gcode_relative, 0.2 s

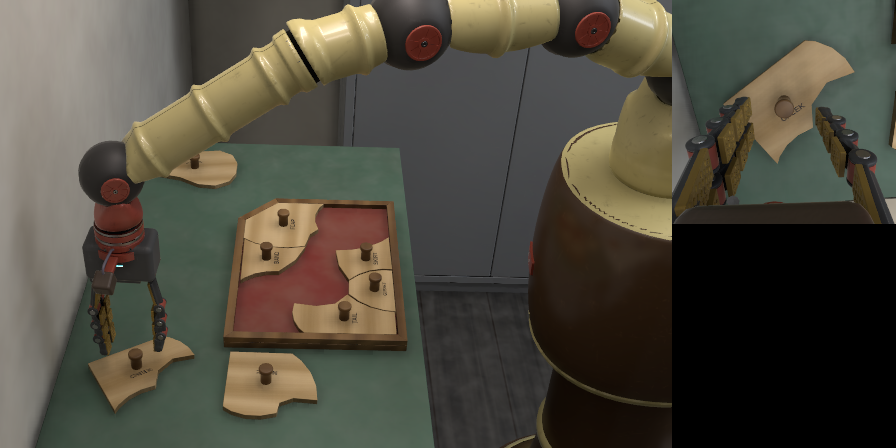R 788 315 71, 0 0 -100, -100 -7 0, 60. Base. Camera 421 1281 1017, 7 -80 -59, -99 -11 4

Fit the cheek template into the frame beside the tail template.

G91 G1 X-0.2 Y-0.2 Z-0.7
